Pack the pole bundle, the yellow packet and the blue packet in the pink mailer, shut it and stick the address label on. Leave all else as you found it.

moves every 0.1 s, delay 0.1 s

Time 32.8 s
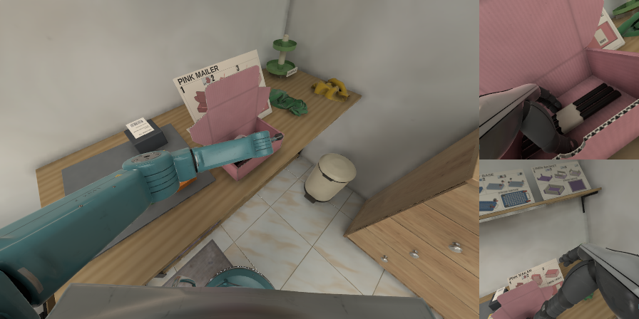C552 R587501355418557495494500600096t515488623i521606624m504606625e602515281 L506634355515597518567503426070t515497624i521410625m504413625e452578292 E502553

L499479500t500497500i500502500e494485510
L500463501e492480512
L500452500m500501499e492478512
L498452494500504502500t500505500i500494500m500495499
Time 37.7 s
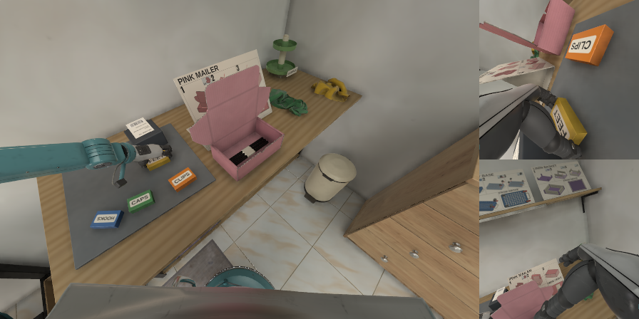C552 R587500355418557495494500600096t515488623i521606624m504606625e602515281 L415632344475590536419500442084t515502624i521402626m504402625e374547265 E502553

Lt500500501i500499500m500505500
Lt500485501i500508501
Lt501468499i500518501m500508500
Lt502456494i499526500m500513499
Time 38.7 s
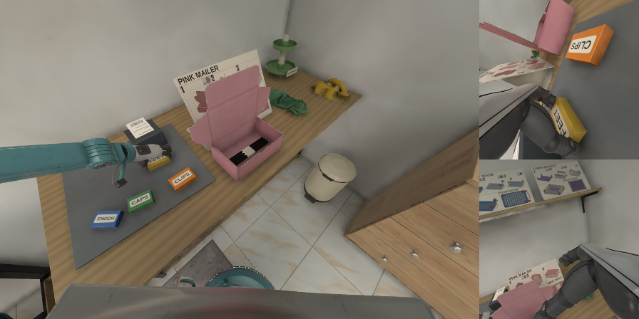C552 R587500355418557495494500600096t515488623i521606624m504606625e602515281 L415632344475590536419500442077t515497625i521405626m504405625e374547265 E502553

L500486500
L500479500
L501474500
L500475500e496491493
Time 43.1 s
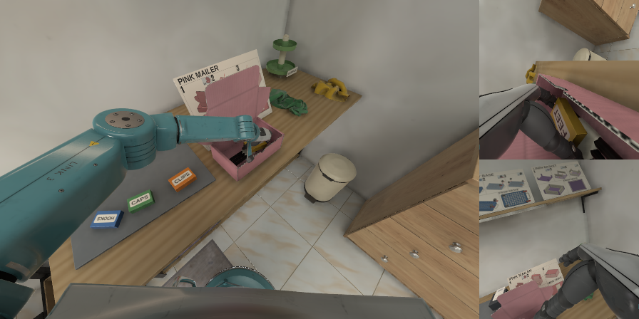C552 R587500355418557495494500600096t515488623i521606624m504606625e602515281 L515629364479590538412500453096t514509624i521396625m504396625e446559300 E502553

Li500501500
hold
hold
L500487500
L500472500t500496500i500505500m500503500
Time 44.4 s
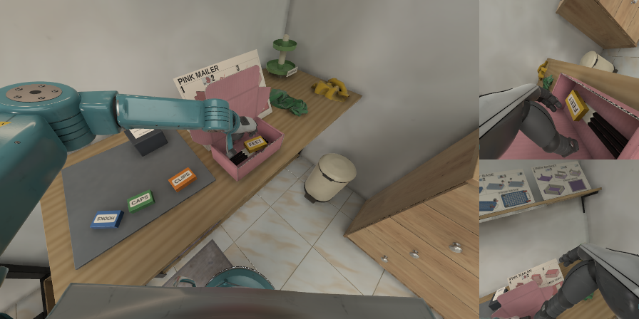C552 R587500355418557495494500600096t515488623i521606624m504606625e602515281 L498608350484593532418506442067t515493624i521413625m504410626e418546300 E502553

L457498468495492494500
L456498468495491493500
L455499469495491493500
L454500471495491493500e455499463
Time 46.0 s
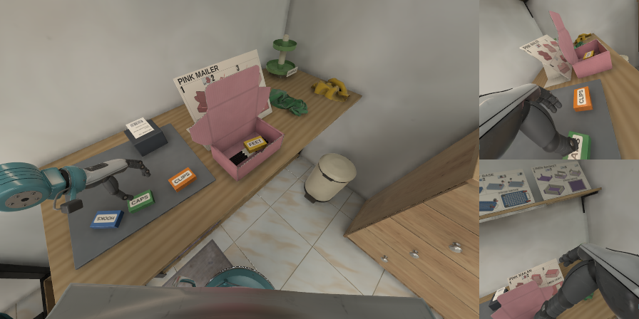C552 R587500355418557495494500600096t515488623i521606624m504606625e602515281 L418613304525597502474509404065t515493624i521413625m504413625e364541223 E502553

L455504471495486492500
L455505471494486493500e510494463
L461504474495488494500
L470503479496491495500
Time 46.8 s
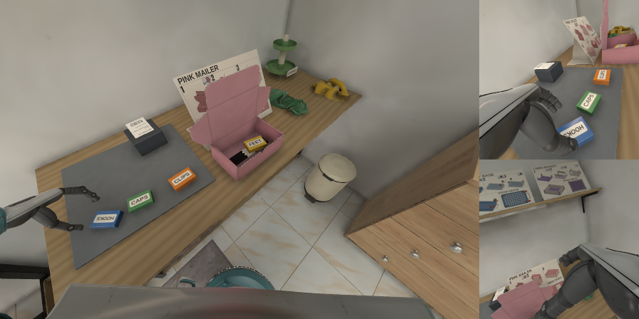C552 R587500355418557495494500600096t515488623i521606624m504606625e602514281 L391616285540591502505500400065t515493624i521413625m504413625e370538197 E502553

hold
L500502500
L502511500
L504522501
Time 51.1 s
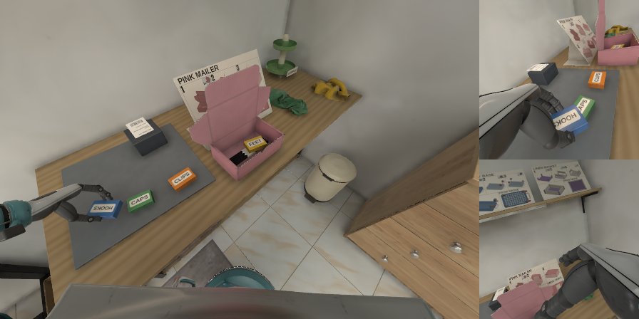C552 R587500355418557495494500600096t515488623i521606624m504606625e602514281 L401617289540591500503499400042t515482624i522425625m504424625e367534205 E502553

L539500522501501500500e494520526
L543500525e494523533
L546500528500501500500
L547499529
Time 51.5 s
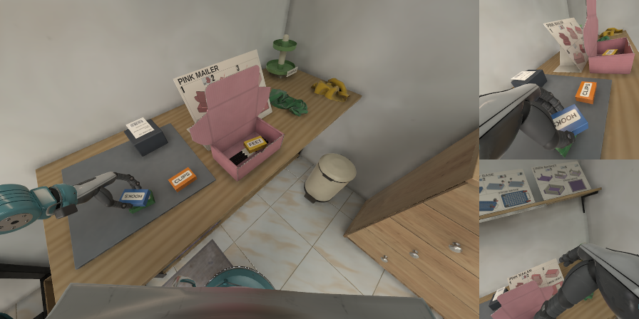C552 R587500355418557495494500600096t515488623i521606624m504606625e602515281 L419618300541591500501500400042t515482624i522425625m504425625e364541219 E502553

L548499528
L549497527
L550495526501499500500
L550492525501498500500
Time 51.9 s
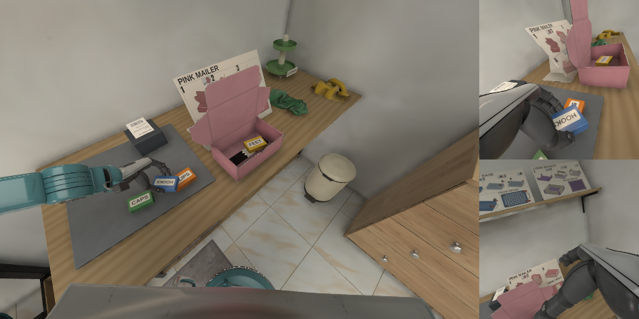C552 R587500355418557495494500600096t515488623i521606624m504606625e602515281 L440617312541591499500499400042t515482624i522425625m504425625e366545243 E502553

L549489524500497500500e525504556
L549486522500495500500e529501554
L549482520500493500500e533498551
L548477517500491500500
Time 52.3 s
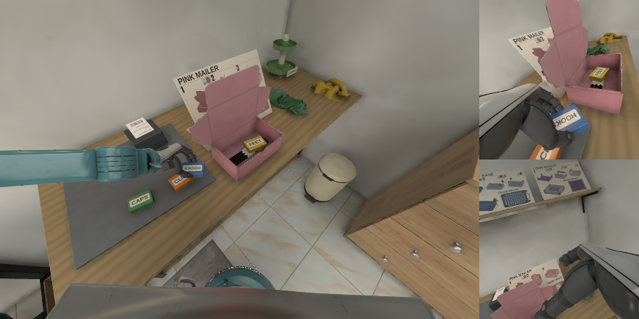C552 R587500355418557495494500600096t515488623i521606624m504606625e602515281 L461612322541591502506499400042t515482624i522425625m504425625e376547268 E502553

L547475517501489500500
L546477518501486500500
L543483521500484500500e552496538
L536492523500482500500e552498531
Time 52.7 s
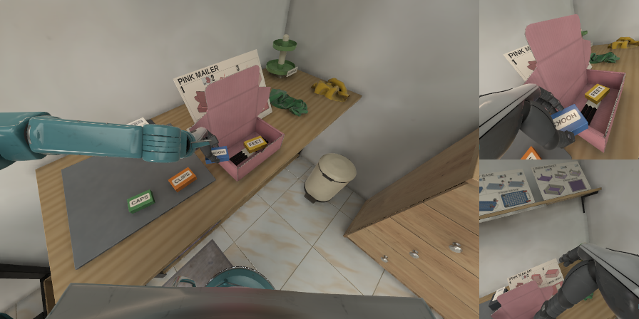C552 R587500355418557495494500600096t515488623i521606624m504606625e602515281 L481602331540591510525500403042t515483624i522425625m504425625e394547288 E502553

L529500523500481500500e548504523
L522508523501481500500e545509517
L517513523501481500500
L515517523500481500500i498525493m501514497
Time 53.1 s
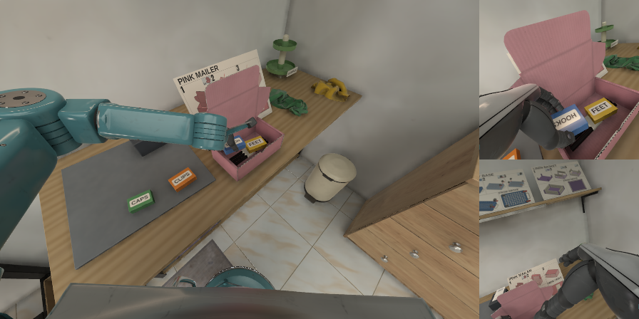C552 R587500355418557495494500600096t515488623i521606624m504606625e602515281 L493603341535591520551500414042t515483624i522425625m504425625e415548299 E502553

L513523521500483500500
L509533514501488500500
L504539507501494500500e517520498
L501536502
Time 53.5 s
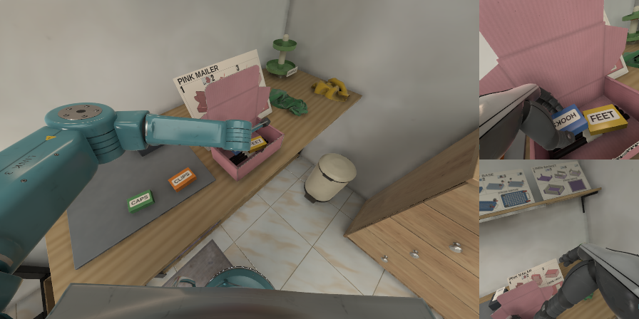C552 R587500355418557495494500600096t515488623i521606624m504606625e602515281 L497615349530591527568500427042t515482624i520425625m504425626e430555301 E502553

L500528501
L499523500
L500517500500500500500t501477495i500516497m500509498
L500509499t500496500i500503500m500502500
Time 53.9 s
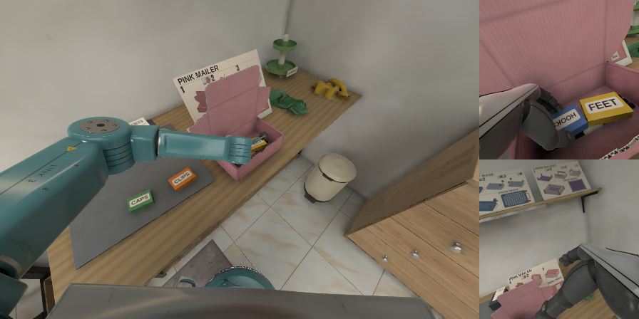C552 R587500355418557495494500600096t515488623i521606624m504606625e602515281 L497627350530591528569500427042t515483624i520425625m504425626e433562300 E502553

Lt500501500i500499500m500499500
Lt500501500i500499500m500499500
Lt500500499i500498500m500498500
Lt500501500i500498500m500498500
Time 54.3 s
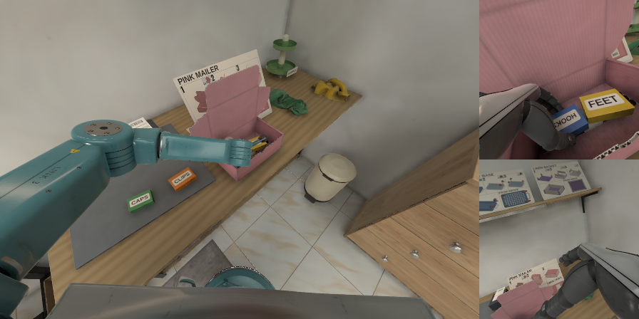C552 R587500355418557495494500600096t515488623i521606624m504606625e602515281 L498628350530591528569500427048t515486625i521423625m504423626e434564299 E502553

Lt500506500i500493500m500493500
Lt500509500i500490500m500491499
Lt500506500i500493500m500494499
Lt500502500i500498500
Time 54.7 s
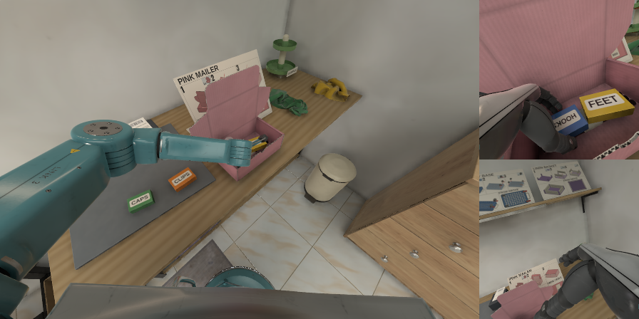C552 R587500355418557495494500600096t515488623i521606624m504606625e602515281 L498628350530591528569500427062t515492624i521414626m504415626e434564299 E502553

hold
hold
L500486501
L500471500t500497500i500502500m500503500e495483504
L501458498501500499500t500491500i500508500m500508500e492476505
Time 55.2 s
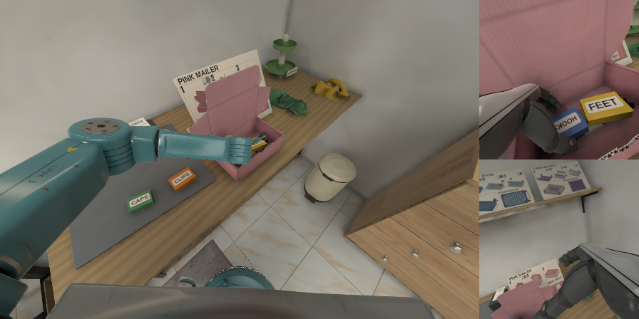C552 R587500355418557495494500600096t515488623i521606624m504606625e602515281 L498624350530591528569500427063t515493624i521414625m504414625e433563299 E502553

L503452496502500498500t500488500i500512500m500512500e493475505
L506459492503500496500t500489500i500512500m500512500e494482503
L509471489505500495500t500490500i500512500m500511500e496490501
L506486492504500496500t500492500i500506500m500505500
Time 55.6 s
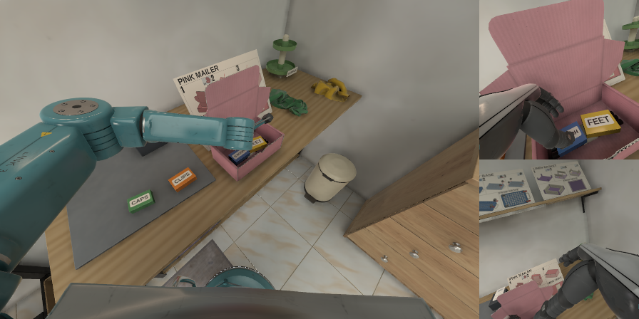C552 R587501355418557495494500600096t515488623i521606624m504606625e602515281 L500606347534589531568500427038t515481625i521427626m504427625e430553301 E502553

Lt500497500i500504500m500504500
Lm500501500
Lt500494499i500506499m500503500
Lt500498500i500501500m500501500
B500495505
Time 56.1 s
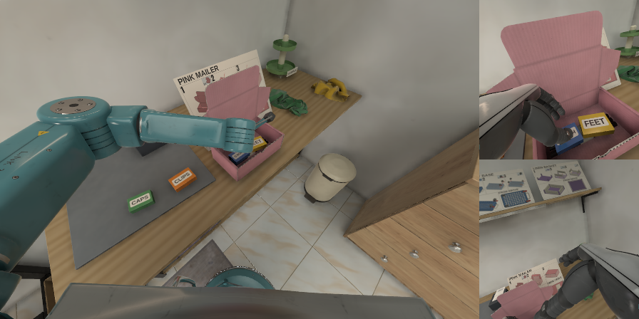C552 R587501355418557495494500600096t515488623i521606624m504606625e602515281 L501604346536587534569500427026t515475624i521434625m504432625e430553301 E502553

B500487513
B501478522
Li500499500 B502469531
B502460540
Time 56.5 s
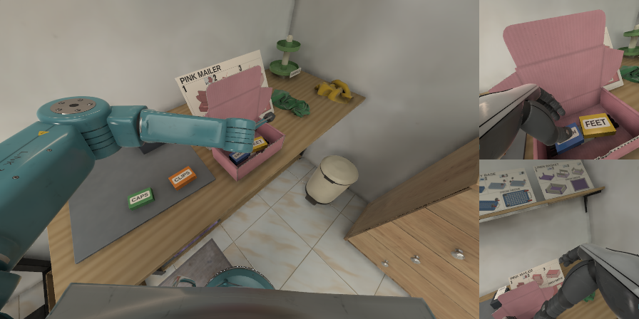C552 R587500355418557495494500600096t515488623i521606624m504606625e603515281 L501604346536587534568500427025t515474625i521433626m504433625e430553301 E502553

B503453547
B504447553
B504442558
B504438562
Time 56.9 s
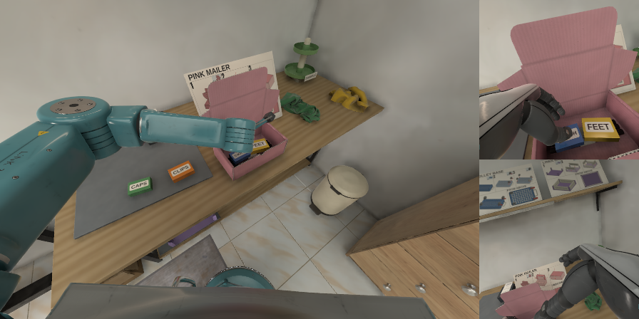C552 R587500355418557495494500600096t515488623i521606624m504606625e602515282 L501604346536587534568500427025t515474625i521433626m504433625e430553302 E502553

B505435565
B506434567
B506433567
L500500501 B506434566
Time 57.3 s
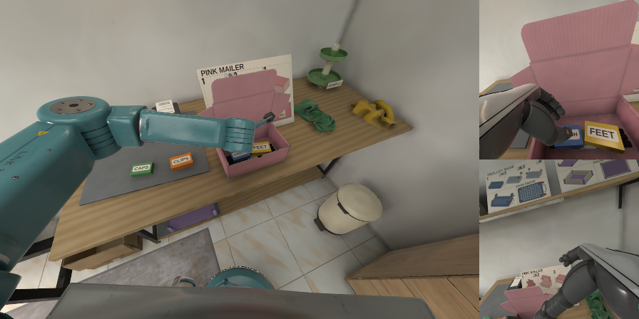C552 R587501355418557495494500600096t515488623i521606624m504606625e602515282 L501604346536587534568500427025t515474625i521433626m504433625e430553302 E502553

B505436564
B504440561
B504445556
B504450551
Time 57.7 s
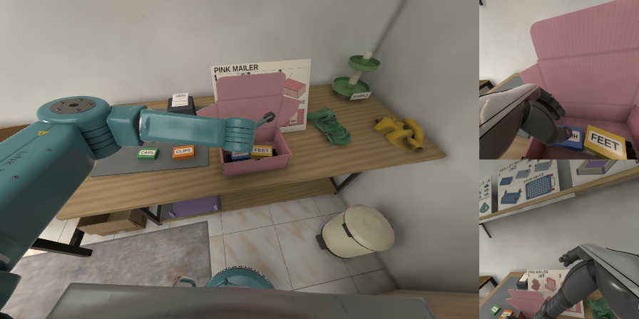C552 R587501355418557495494500600096t515488623i521606624m504606625e602515281 L501604346536587534568500427025t515474625i521433626m504433625e430553301 E502553

B503456544
B502464536
B501473528
B501481519
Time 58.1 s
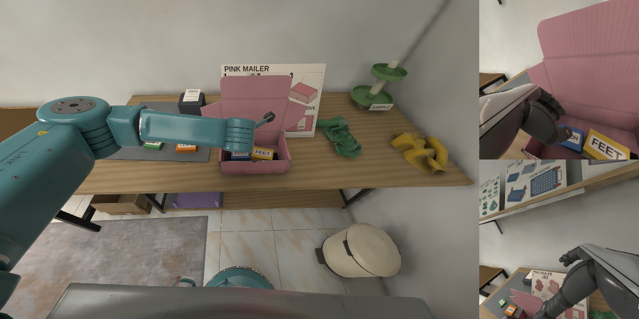C552 R587501355418557495494500600096t515488623i521606624m504606625e602515281 L501604346536587534568500427025t515474625i521433626m504433625e429553301 E502553

B500490510
hold
hold
hold
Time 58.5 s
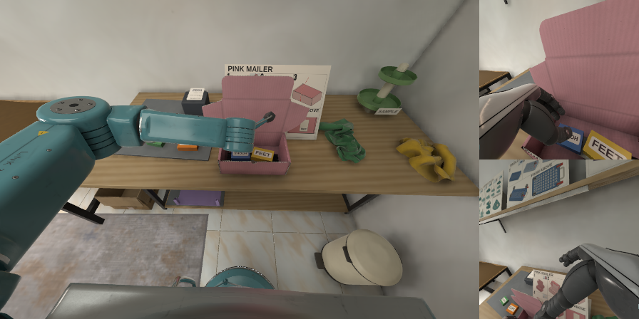C552 R587501355418557495494500600096t515488623i521606624m504606625e602515281 L501604346536587534568500427025t515474625i521433626m504433625e430553301 E502553

hold
hold
hold
hold
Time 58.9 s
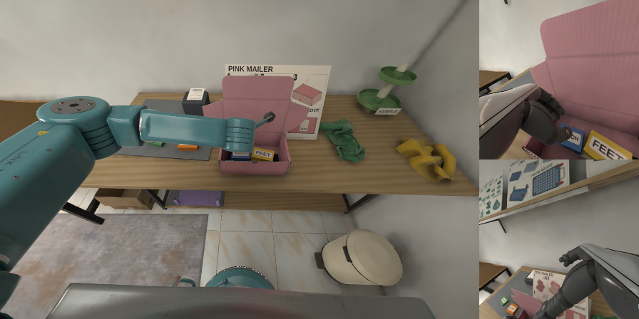C552 R587501355418557495494500600096t515488623i521606624m504606625e602515281 L501604346536587534568500427025t515474625i521433626m504433625e430553301 E502553

R496516503t500505501i500495501m500494500 L489494504501504497500
R491532506500501501500t500511501i500489501m500489500 L477486509502508495500
R487544508t500511501i500488501m500488500 L467481513503511493500
R485549507500501502500t500513500i500488500m500488500 L463478515503513491500e441488481
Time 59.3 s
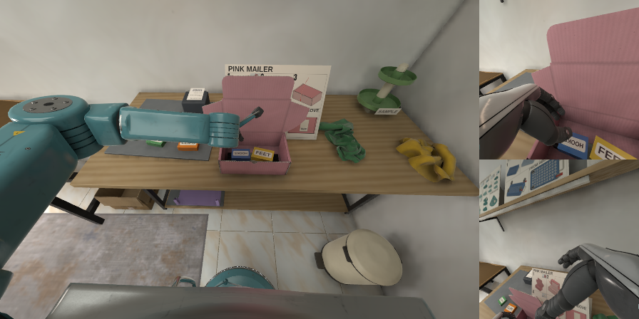C552 R585510357418557496495500600086t515496624i521597626m504598625e606525282 L495600348543584532563498422025t515474625i521433626m504433625e422551300 E502553

R484551507500501502500t500512500i500489500m500488500 L460477515503514490500e441488475
R485551508500501502500t500512500i500489500m500488500 L461477515504514490500e445490471
R485552509500501502500t500512500i500489500m500488500 L461478516504514490500e453491470
R485551508500502502500t500511500i500489500m500488500 L462478516503514490500
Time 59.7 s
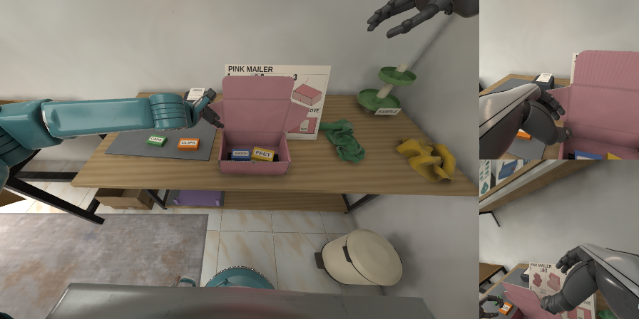C552 R578532361417555497496499600057t515510624i521583626m504583625e611546280 L479590355560576526545495411025t515474625i521433626m504433625e398547290 E502553

R485551508500502502500t500510500i500488500m500488500 L464479516503514491500
R486550508t500509500i500494500m500493500 L467482516503514491500
R487546508499501501500t500508500i500494500m500495500 L473486515503513491500
R488541507499501501500t500503500m500497500e497520494 L478489513503511492500
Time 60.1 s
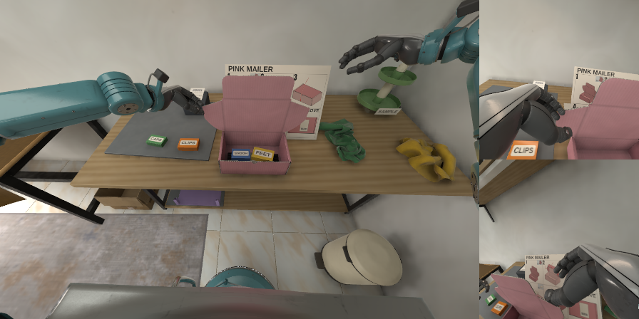C552 R571553364415553499499499600033t515523625i521571626m504570625e611561276 L464581361574566515525494403025t515474625i521433626m504433625e384543279 E502553

R488540506500501501500m500499500e496518495 L484492513503510493500
R488541507500501501500t501509498i500492498m500496499 L493499516504511492500e504515503
R487543507500501502500t500502500i500498500m500499500 L501507517504511492500e511533509
R488542507i500501500 L508513515503510493500e516538511
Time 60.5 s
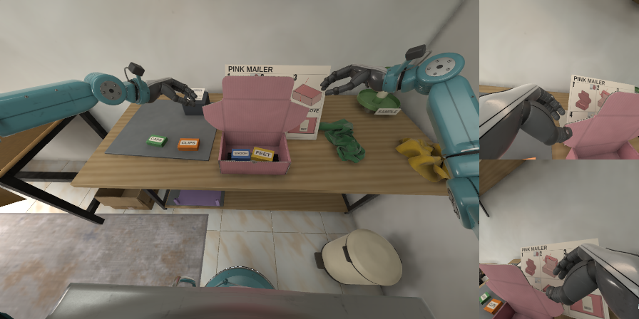C552 R566571367414551500500500600021t516529624i521564625m504567625e609569275 L459579367583556506508498400025t515474625i521433626m504433625e383544278 E502553

R490536506500501501500t499497501 L513513511502509494500
R494522503i500502500 L509509506
R498508501500501500500 L503504502501501499500
hold
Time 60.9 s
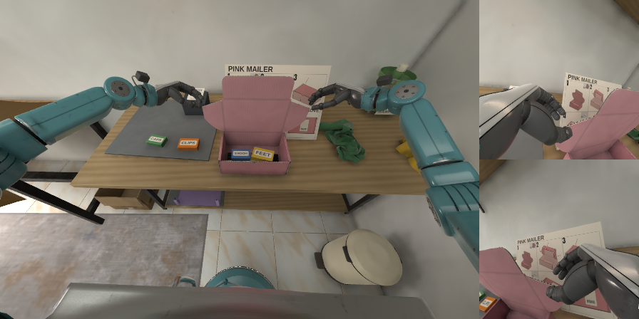C552 R562583369413550501501500600025t515527625i521567625m504567625e605576274 L463583371587550498498500400025t515474625i521433626m504433625e390556282 E502553

hold
R495503500 L506503500
R489506500 L512506499
R484509500 L516509499
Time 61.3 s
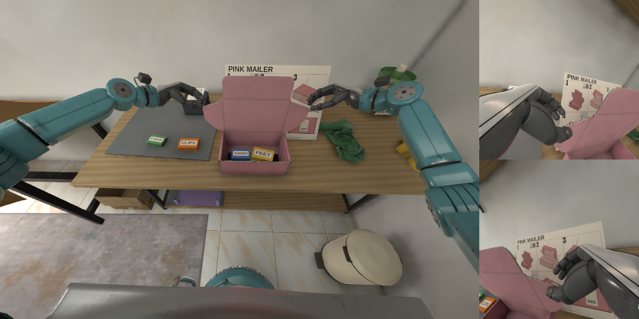C552 R561584369414550501502500600025t515527625i521567625m504567625e604577274 L464584371587550499499500400025t515474625i521433626m504433625e390557282 E502553

R482510501 L518510500
R484510501 L517509500
R487508500 L514508499
R492504499 L508504499
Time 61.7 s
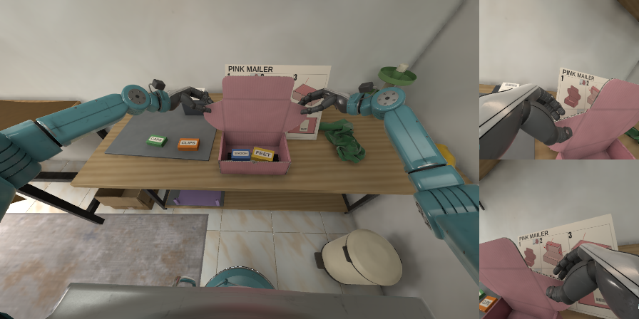C552 R554588369414550501502500600025t515527625i521567625m504567625e602579274 L471588371587550499499500400025t515474625i521433626m504433625e393558284 E502553

hold
hold
Rt500504500i500498500m500497500 Lt500496500i500503500m500503500
Rt500506500i500495500m500495500 Lt500494500i500506500m500505500
Rt500506500m500495500 Lm500505500
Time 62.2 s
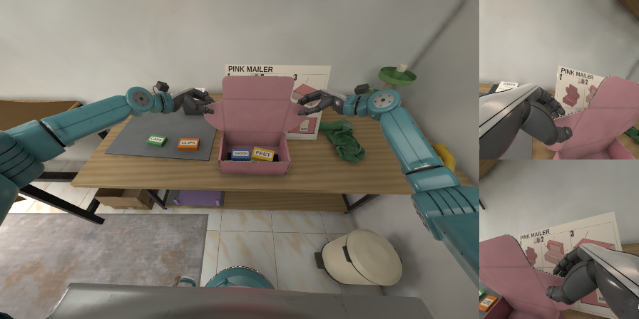C552 R553589369414550501502500600024t515527625i521567625m504567625e601580274 L473589371587550499499500400024t515473625i521433626m504434625e394558285 E502553

Rt500506500i500495500m500495500 Lt500495500i500506500m500505500
Rt500505500i500495500m500495500 Lt500495500i500506500m500505500
Rt500505500i500495500m500495500 Lt500495500i500506500m500505500
Rt500505500i500495500m500495500 Lt500495500i500506500m500505500
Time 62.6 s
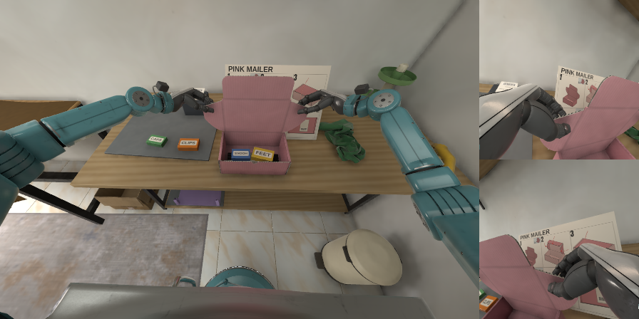C552 R553589369414550501502500600010t515535625i521560625m504560625e601580274 L473589371587550499499500400010t515466625i521441626m504440626e394558285 E502553

Rt500505500i500495500m500495500 Lt500495500i500506500m500505500
Rt500506500i500495500m500495500 Lt500495500i500505500m500506500
Rt500502500i500494500m500499500 Lt500498499i500503499m500501499
Rt500506498i500498499m500499499 Lt500494498i500505498m500501499
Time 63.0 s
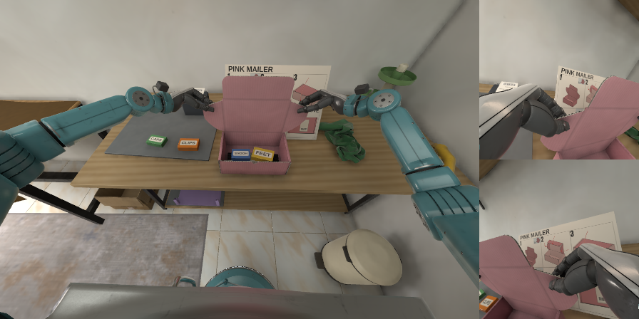C552 R553589369414550501502500600001t515539625i521555626m504555626e601580274 L473589371587550499499500400001t515462625i521446627m504446626e394558285 E502553

Rt501510496i499496497m500497498 Lt501490496i500507497m500502498
R500501500500501500500t501513495i499494496m500496498 Lt501487495i500506497
R500501499500505500500 L501501499500496500500i499505498
R500500498499509500500t501511496 L500501498500491500500t501488496
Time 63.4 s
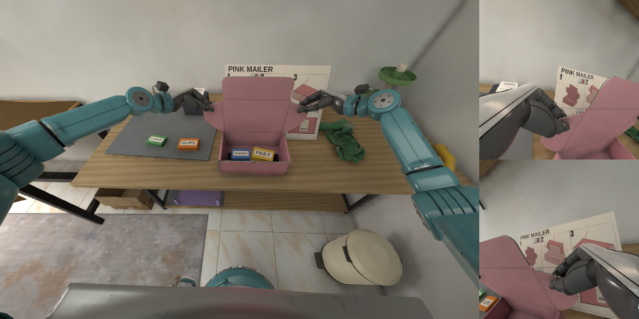C552 R553589369413550502502500600000t515541625i521554626m504555626e602580273 L473589371587550499499500400000t515462625i521449626m504447625e394558285 E502553

R500500497499509500500 L499501497499490501500e494472502
R500500497500508500500 L501501496499492500500
R500500497500507500500 L502501495499494499500
R500500497500507500500 L502501495500494500500e495513494
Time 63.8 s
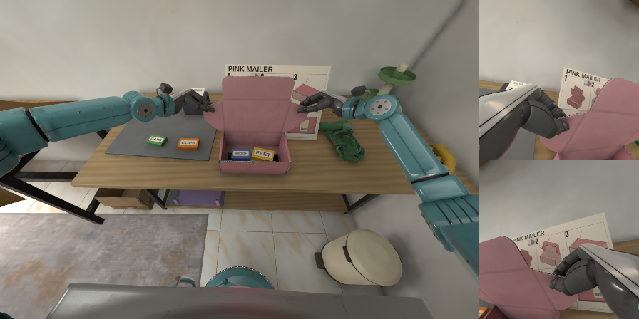C552 R553589368415550512515501599000t515541624i521554625m504555626e605582269 L473589370586550510511500401000t515462624i521449626m504447625e391549285 E502553

R499500497500507500500 L501501497500493500500e497519493
R499500496500508500500 L502501497500492500500
R497501494500512500500 L502501495500487500500
R496501492500517500500m501494497 L503501493500482500500
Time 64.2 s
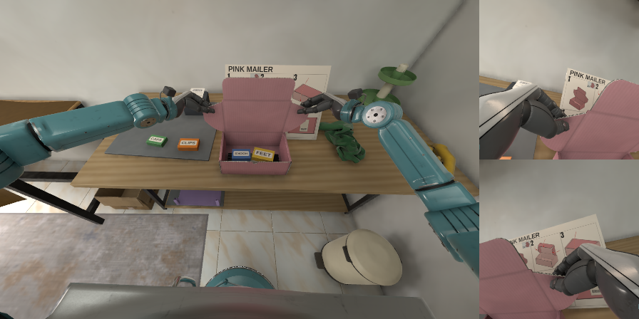C552 R553589367417551522526500597000t514541624i521554625m504556626e607583265 L473589368585550518521499402000t515462624i521450626m504447625e390556282 E502553

R494500491500519500500 L504500492500480500500
R493500491500520501500 L505500492500479500500
R492500492500520501500 L506500492500479499500e516521503
R491500493500519500500t503509497m500492496 L508500492500480499500
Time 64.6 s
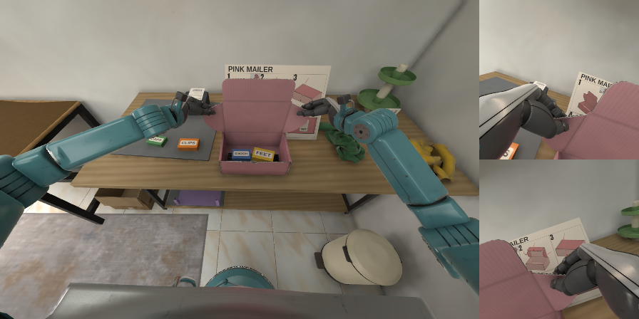C552 R552589364426551544551500586000t514542624i521554625m505557626e604591260 L473589366576551540547500412000t514462624i520450626m504446625e392569279 E502553

R490500493500519500500e472520501 L509500493500480500500
R489500493500519501500 L510500493500480500500
R489500494500519501500 L511500493500481500500
R487500494500517500500 L511500493500483500500
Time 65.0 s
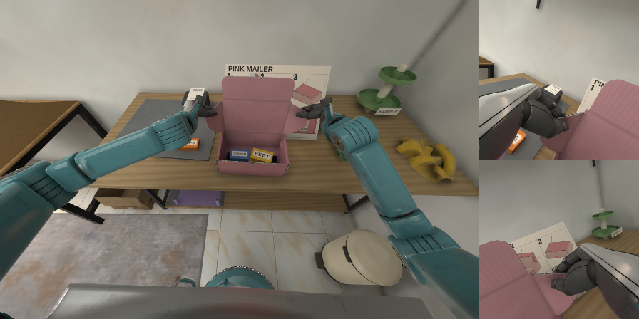C552 R550588362441550563573500568000t514542624i521555625m505558626e593599259 L475588363561550561571500429000t514461624i520449626m504447625e401576282 E502553

R487501495500514500500t504508498m500490496 L511500494500485500500
R486501495499511500500 L512501494499488500500e527505509
R486501496499507500500 L513501495499493500500e521502508
R486500498500505500500 L513501496499496500500
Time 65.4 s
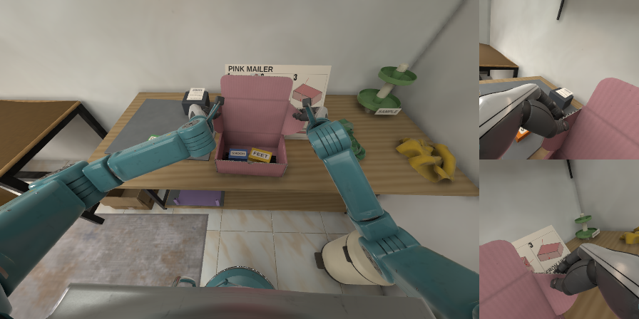C552 R547589360457550575587500550000t514542624i521555625m504557626e581604260 L478588361546550574585500447000t515462624i520448626m504448624e413580286 E502553

R486501500500504500500t503509497m500494497 L513502498499496500500
R486501500499506500500e485499508 L513501499499494500500
R485501500499508500500t501510496m500497498e487495512 L514501499499491500500
R486501501500509500500e489494514 L513501500499491500500e530506503
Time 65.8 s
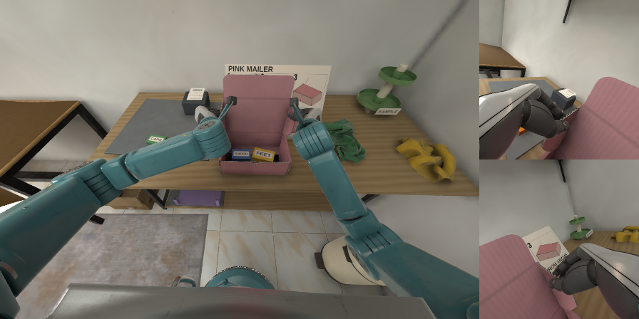C552 R543588359464550579591500542000t517541625i521557626m504554625e575605262 L482588361540550577589500454000t516462624i520447626m504448624e420581288 E502553

R488501502e494494511 L511501500499495500500i500509496e522509499
R491501502t498508498m501494498e500495507 L508502500e512507497
R493501501499498501500e501497504
hold
